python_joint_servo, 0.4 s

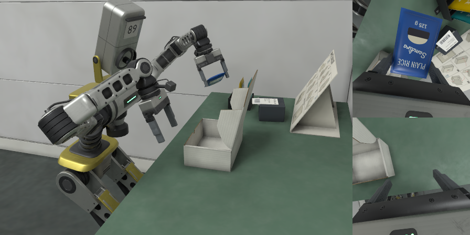R joints 136 65 -96 127 -72 96 -119, 355 -237 186, 38 1 -93, 2 -100 0, 110. L joints 143 67 -106 118 -72 93 -9, 387 272 203, 39 -5 -92, 80 51 31, 87. Torso joints 232. Base. Camera 750 -1189 661, -33 86 -39, 94 34 -4
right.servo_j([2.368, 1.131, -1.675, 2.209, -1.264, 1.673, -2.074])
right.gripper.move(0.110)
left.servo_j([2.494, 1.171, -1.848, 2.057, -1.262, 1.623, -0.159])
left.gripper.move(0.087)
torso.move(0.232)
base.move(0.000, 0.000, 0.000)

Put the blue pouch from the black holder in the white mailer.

right.servo_j([2.368, 1.132, -1.674, 2.209, -1.263, 1.673, -2.075])
left.servo_j([2.377, 0.646, -1.850, 1.857, -1.141, 1.629, -0.150])
left.gripper.move(0.082)
